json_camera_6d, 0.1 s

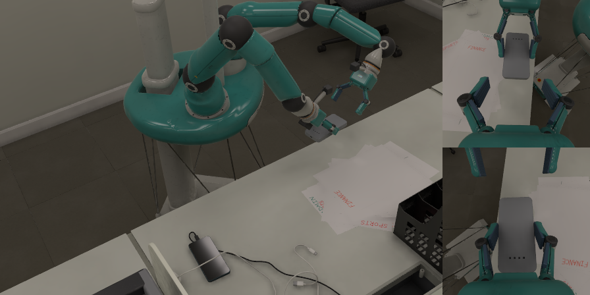R 352 -73 1802, 58 29 76, 60 47 -64, 66. L 417 -137 1816, -53 84 12, -61 -48 64, 96. Camera 1276, -8 -76 -65
{"right": {"position": [0.352, -0.073, 1.802], "rotation": [0.550, -0.830, -0.095, 0.605, 0.474, -0.640], "gripper": 0.066}, "left": {"position": [0.417, -0.137, 1.816], "rotation": [-0.591, -0.262, -0.763, -0.609, -0.475, 0.635], "gripper": 0.096}}

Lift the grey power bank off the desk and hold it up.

{"right": {"position": [0.352, -0.074, 1.801], "rotation": [0.550, -0.830, -0.096, 0.605, 0.474, -0.640], "gripper": 0.055}, "left": {"position": [0.412, -0.128, 1.816], "rotation": [-0.592, -0.262, -0.763, -0.609, -0.475, 0.635], "gripper": 0.096}}
